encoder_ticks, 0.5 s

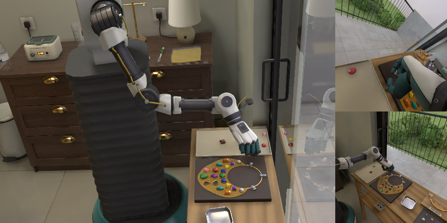R joints 15 16 69 -25 -65 69, 483 -465 32, 4 -10 -99, 44 -89 10, 6, tips 18 32 106, 18 62 108, 7 43 74, -10 41 65, -21 39 59. Torso joints 444. Base. Camera 147 -1714 1086, 3 84 -54, 99 -10 -10
2218,2228,2829,1765,1311,2834,6,18,32,106,18,62,108,7,43,74,-10,41,65,-21,39,59,444,0,0,2048

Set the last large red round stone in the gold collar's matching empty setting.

2291,2175,2729,1844,1518,2541,6,18,32,106,18,61,108,6,43,74,-10,41,65,-21,39,59,444,0,0,2048
